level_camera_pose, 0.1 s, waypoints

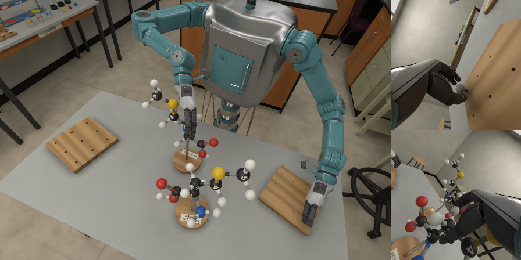R 3 520 451, 1 95 -32, 10 -32 -94, 88, tips 15 -4 125, 24 98 125, 6 98 125. L 443 732 221, 3 85 -53, 67 37 64, 34, tips 15 -22 125, 23 -71 126, 6 -71 126. Base. Camera 779, 4 77 64, 100 -5 0
R501630363501595468510468406088t500500500i500500500m500500500 L611683305503585447567537564034t500500500i500500500m500500500 B500500500

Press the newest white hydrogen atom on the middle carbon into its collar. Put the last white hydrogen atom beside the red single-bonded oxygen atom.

R501630363500594467510467406089i501500500 L611683305503585448568537564034t499500500i501500500
